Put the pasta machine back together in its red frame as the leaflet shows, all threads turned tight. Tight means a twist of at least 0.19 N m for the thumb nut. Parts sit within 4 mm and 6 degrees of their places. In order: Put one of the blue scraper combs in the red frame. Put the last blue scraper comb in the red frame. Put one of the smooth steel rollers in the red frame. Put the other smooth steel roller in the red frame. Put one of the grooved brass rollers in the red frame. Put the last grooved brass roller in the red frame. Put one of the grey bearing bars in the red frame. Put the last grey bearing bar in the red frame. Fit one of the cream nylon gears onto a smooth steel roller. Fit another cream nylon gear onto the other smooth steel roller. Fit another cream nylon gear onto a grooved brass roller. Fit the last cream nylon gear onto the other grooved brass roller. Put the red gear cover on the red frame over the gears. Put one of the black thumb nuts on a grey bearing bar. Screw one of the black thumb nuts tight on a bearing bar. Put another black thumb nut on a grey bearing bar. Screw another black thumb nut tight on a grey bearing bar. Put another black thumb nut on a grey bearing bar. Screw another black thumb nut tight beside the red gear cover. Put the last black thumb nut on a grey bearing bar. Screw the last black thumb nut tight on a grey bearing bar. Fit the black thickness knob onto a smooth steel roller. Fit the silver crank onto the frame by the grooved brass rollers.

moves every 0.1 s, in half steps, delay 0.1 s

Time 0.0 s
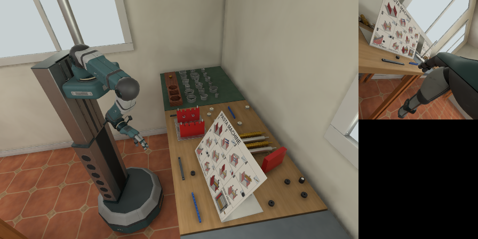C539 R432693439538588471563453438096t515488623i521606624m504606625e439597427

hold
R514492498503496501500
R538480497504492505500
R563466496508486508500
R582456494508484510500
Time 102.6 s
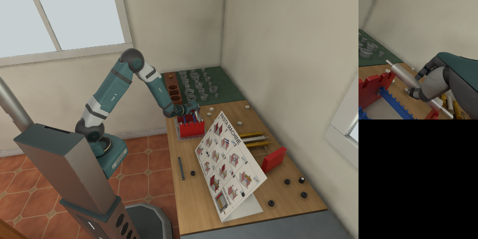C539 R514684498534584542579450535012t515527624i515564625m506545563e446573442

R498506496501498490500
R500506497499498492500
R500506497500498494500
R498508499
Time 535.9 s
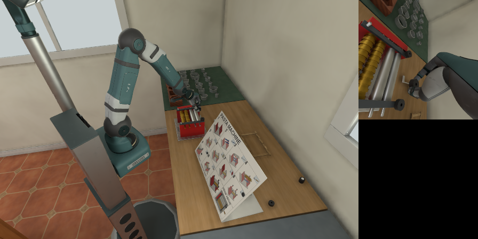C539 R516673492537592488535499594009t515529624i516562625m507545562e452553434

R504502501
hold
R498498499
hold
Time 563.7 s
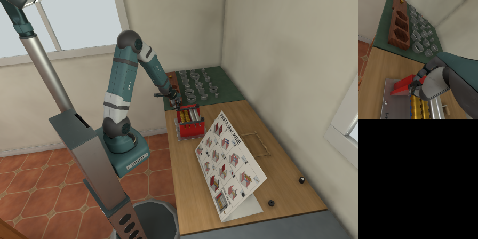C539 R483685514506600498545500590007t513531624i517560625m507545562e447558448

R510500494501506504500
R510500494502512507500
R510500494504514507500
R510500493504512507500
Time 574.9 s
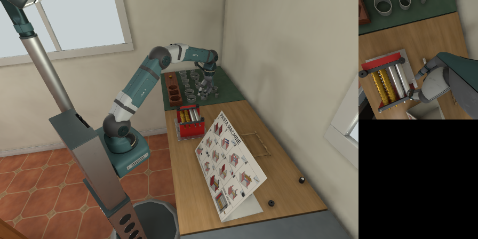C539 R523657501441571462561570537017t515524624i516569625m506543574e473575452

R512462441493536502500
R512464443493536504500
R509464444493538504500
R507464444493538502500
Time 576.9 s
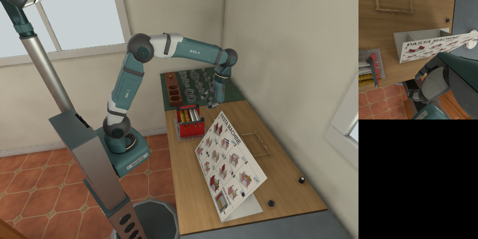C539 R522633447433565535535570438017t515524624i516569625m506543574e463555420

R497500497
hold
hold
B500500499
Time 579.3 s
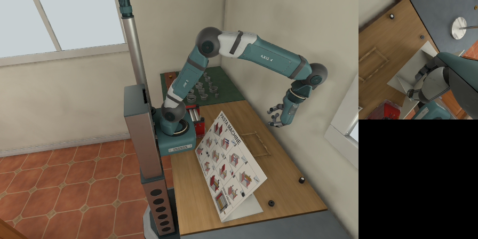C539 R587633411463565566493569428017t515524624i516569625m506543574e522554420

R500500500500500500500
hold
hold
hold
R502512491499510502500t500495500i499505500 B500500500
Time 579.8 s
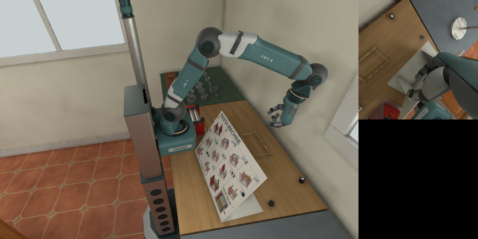C539 R587634410463565566493569428017t515524624i516569625m506543574e522554420

R501524481495520506500
R500536473494526508500
R501542468492530509500i500502500
R503544468491534511500
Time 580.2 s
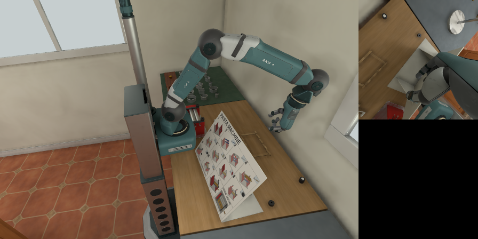C539 R587638407469566569482567428024t515520624i515574625m506543574e524556418

R503546468491536511500
R503548468491536511500
R503548468491534511500
R503546468491534511500
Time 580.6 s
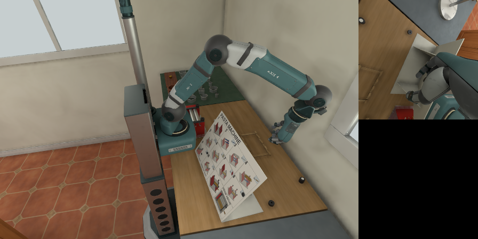C539 R588648400482568571459560432025t515519624i515575625m506543574e529560413

R503546468489534512500
R503548468489534512500
R503548468489534513500
R505548467489534513500
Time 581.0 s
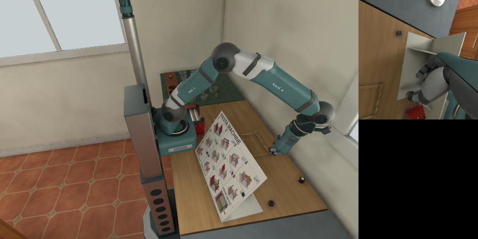C539 R589658392493572569438551441025t515519624i515575625m506543574e535565408

R503548468487534514500
R501548466487534514500
R498548465489534513500
R498548465487532514500
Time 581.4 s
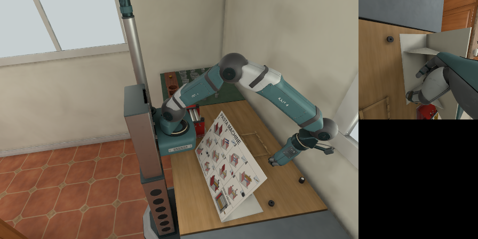C539 R590668385502577564420539455025t515519624i515575625m506543574e540572402

R496548466487532514500
R496548466487532514500
R496548464488532516500
R496550464488532516500
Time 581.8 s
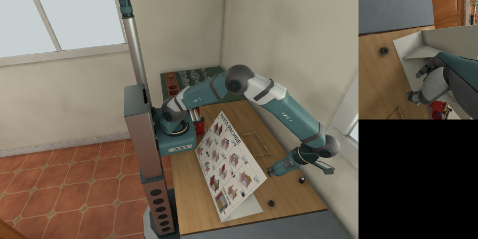C539 R589680375508583554406525476025t515519624i515575625m506543574e545583395

R496550464488532516500
R496548464486532517500
R498548463486532517500
R498548465486530517500
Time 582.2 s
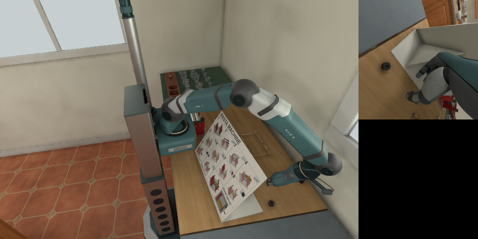C539 R589689368510588546401514494025t515519624i515575625m506543574e548591390

R499546467488528516500
R498538471489524513500
R498530478493518510500
R499516488495510506500
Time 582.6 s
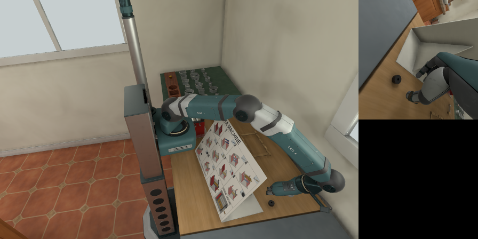C539 R588699361507593536401502514025t515519624i515575625m506543574e550603385

hold
R501500502
hold
hold
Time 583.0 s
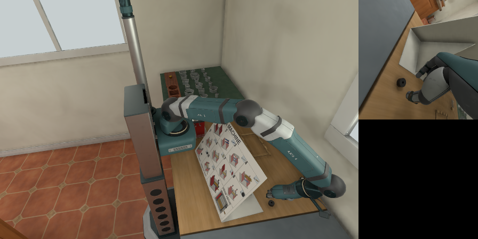C539 R588701359507594534402500518025t515519624i515575625m506543574e551605384

hold
R492524500
R487546499502500501500
R489550499502500501500
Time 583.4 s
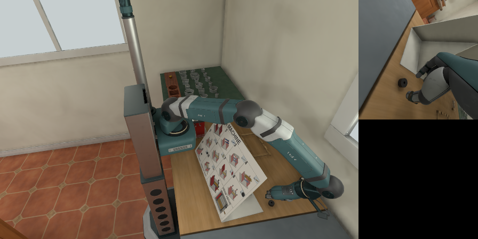C539 R587704359507594534402500518025t515519624i515575625m506543574e551606384

R496540499
R498530501
R498522501
R500512500
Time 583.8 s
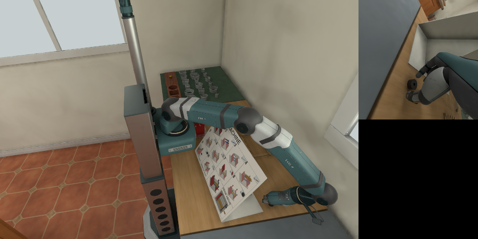C539 R586712359506593535402500518025t515519624i515575625m506543574e552612382

hold
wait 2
Rt500505500i500495500
hold
Ri500495500
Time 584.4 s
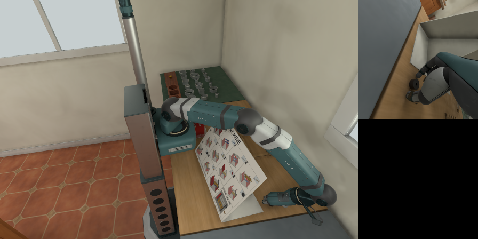C539 R586713359506594535402500518024t515520624i515574625m506543574e552613382

Rt500504500i500494500
Ri500494500
Rt500503500i500494500
Rt500503500i500494500
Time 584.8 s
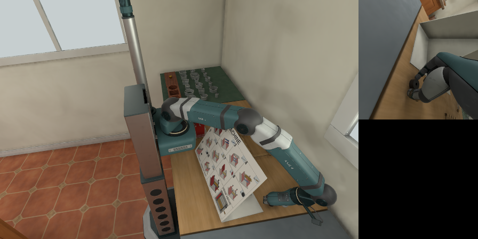C539 R586713359506594535402500518015t515525624i515567626m506543574e552613382

Rt500503500i500494500
Rt500504500i500494500
Ri501495498
Rt501511497i502488496m500500498
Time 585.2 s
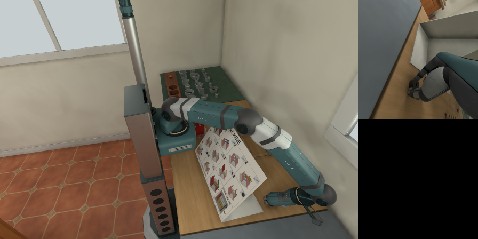C539 R586713359506594535402500518011t515527624i515562626m506543574e552613382

R500502500t502518494i503482493m500500497
Rt502520493i503482493
Rt502520494i503481493m500500497
R500494500m500500497
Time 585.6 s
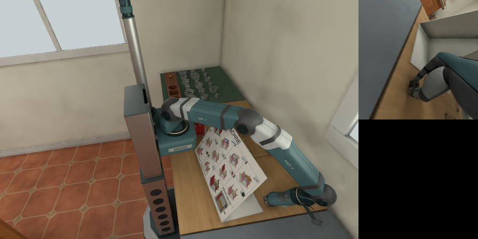C539 R586713359506594535402500518009t515528624i515561625m506544571e552613382

R500482500m500500497
R500470500m500500497
R500460500
R498456501m500500497
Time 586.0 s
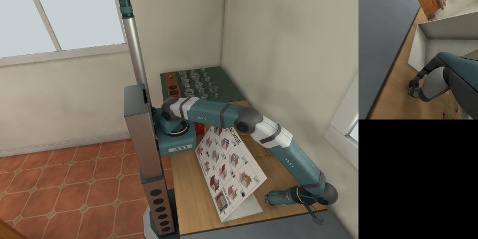C539 R586709359506594535402500518009t515528624i515560625m506544568e551609383

R500454500
R500464500m500500497
hold
hold
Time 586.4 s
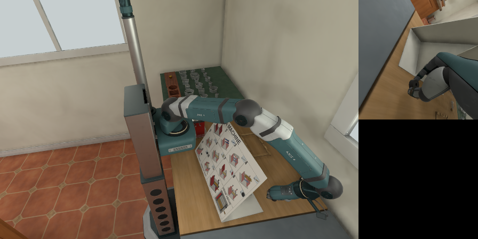C539 R586701359507594535402500518009t515528624i515560625m506544565e550604383

Rm500501498
hold
R496492509501496498500
R489482528504488491500
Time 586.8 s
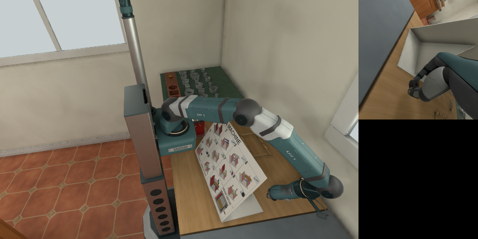C539 R586701359506594535402500518009t515528624i515561625m506545563e550604383

R480472547504480486500
R475462564505474482500
R472458570507470481500
R471456573507468481500
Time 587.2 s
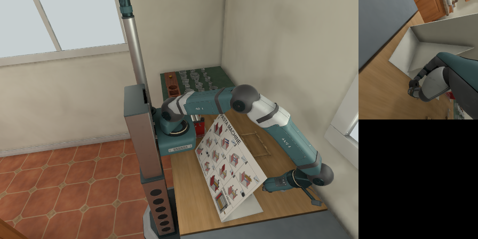C539 R582696368510592539401509506009t515528624i515561625m507545562e547590389

R472456570507468481500
R476456567508468483500
R482456561508466483500
R491452555508466483500
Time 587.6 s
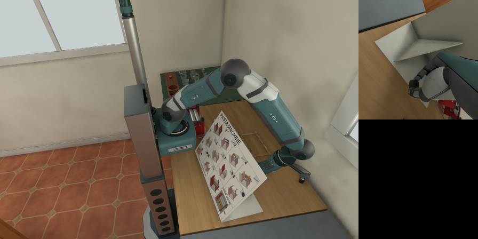C539 R577686383513588546404523483009t515528624i515561625m507545562e539573400

R501446548506466484500
R508442541506466484500
R513442538506466484500
R514442535506466486500
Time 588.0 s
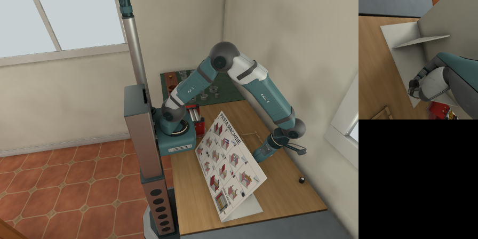C539 R577675395512584553415536462009t515528624i515561625m507545562e531562409

R516442535506466486500
R514442535506466486500
R512442534506466486500
R510442535506464486500
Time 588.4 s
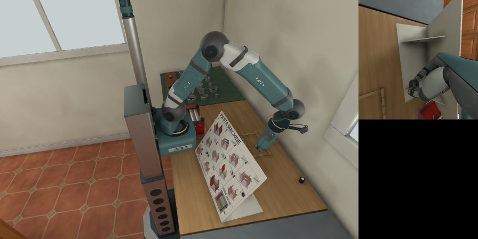C539 R580663403507581559431546444009t515528624i515561625m507545562e524556416

R510444535504464486500
R509442537504466486500
R509442537504466486500
R508442535504464486500
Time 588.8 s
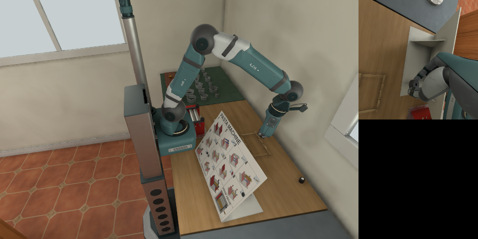C539 R582651412499578562453555431009t515528624i515561625m507545562e517551422

R508444535504464486500
R508446535504464486500
R509454537502464487500
R509464537503464489500
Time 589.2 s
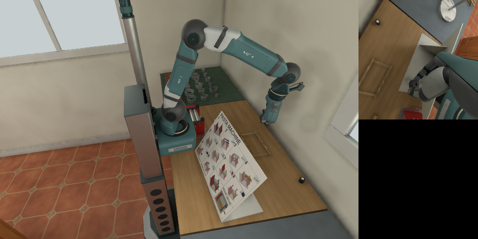C539 R583639420491577563478560423009t515528624i515561625m507545562e509548426

R511478537503464489500
R513490538502464487500
R511496538502464487500
R512498540501464487500
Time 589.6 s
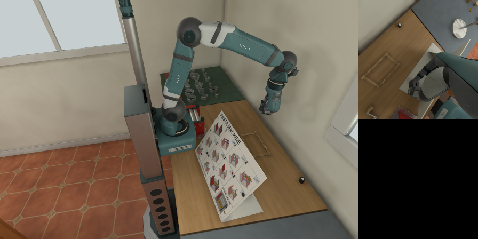C539 R585634429481577561505562422009t515528624i515561625m507545562e506547428

R512498540501464489500
R512500540501466489500
R511500538501468489500
R509500533501470489500
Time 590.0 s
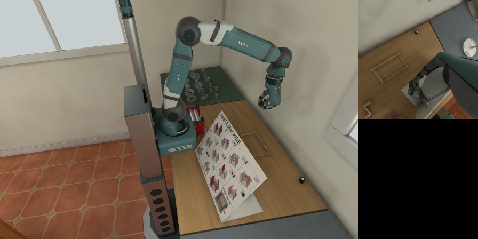C539 R587633437472579555530562427009t515528624i515561625m507545562e505547430

R507500523500478492500
R503500512
hold
hold
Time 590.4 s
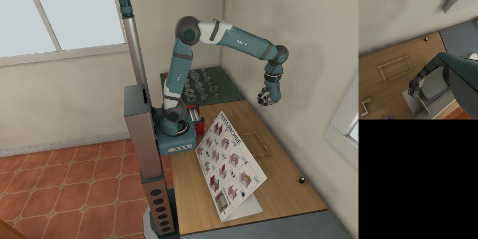C539 R588633442468580550544560433009t515528624i515561625m507545562e505547431

hold
B498500500
B492500500
B483500499
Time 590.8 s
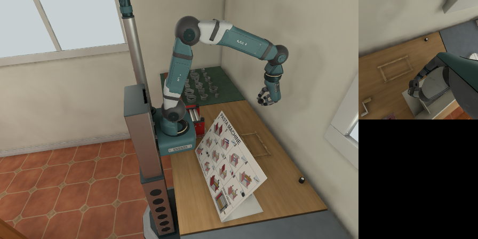C539 R588634442468580551544560433009t515528624i515561625m507545562e504547431

B473500498
B464500497
B456500497
B448500496
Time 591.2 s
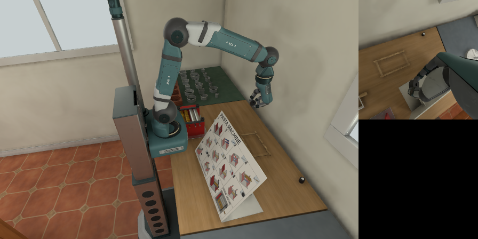C539 R574634438468580551543560433009t515528624i515561625m507545562e490547428

B442500496
B437500495
B433500495
B430500495
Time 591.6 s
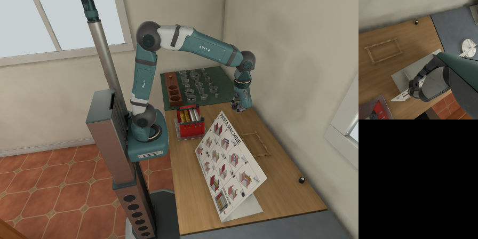C539 R552633433469580551543560432009t515528624i515561625m507545562e471547424

B428500495
B428501494
Rt503520494 B429501494
B431500496
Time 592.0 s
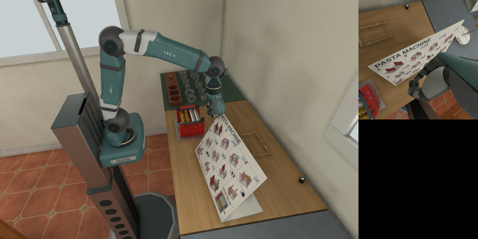C539 R522633425470580552542560431009t515528624i515561625m507545562e442547418

R500500500 B435500497
B440500496
B445500496
B452500496
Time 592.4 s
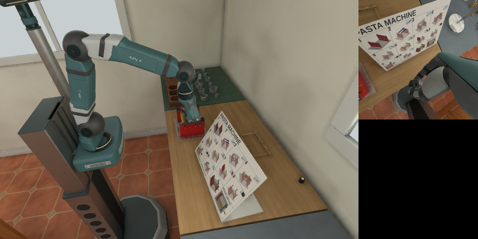C539 R495633419471580552541560431009t516528624i515561625m507545562e414547413

B460500496
B469500498
B477500499
B487500499
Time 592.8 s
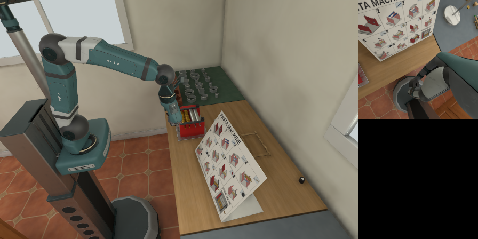C539 R480633416471580552540560431009t516528624i515561625m507545562e397547410

hold
hold
hold
hold
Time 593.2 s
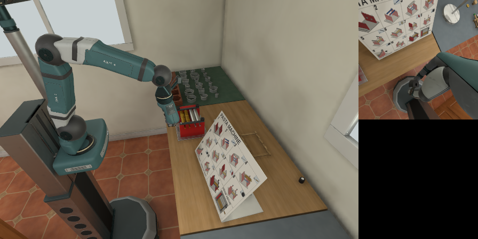C539 R478634415471580552540560431009t516528624i515561625m507545562e394547409

hold
hold
hold
hold
